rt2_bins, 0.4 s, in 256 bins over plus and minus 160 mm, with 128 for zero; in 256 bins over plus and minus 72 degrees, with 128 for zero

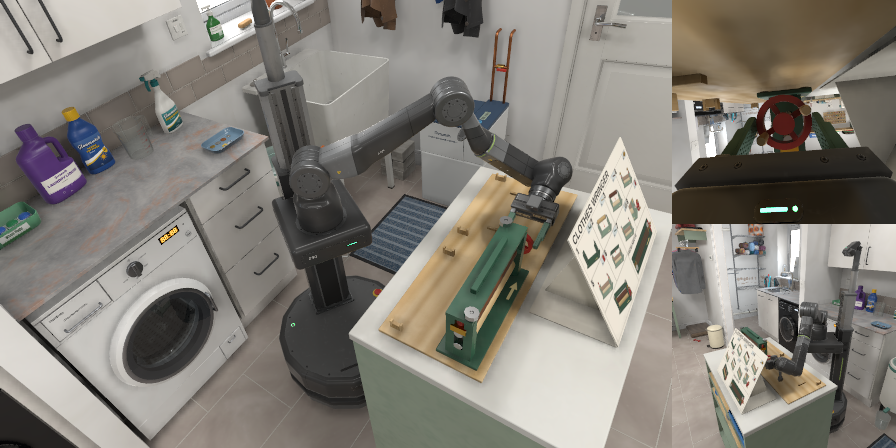R 444 448 66, 49 -79 -37, 85 53 1, 75. Base. Camera 1128 -175 937, -74 15 -66, 33 93 -15

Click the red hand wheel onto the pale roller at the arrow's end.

0 129 126 126 125 128 132 104 128 128 128
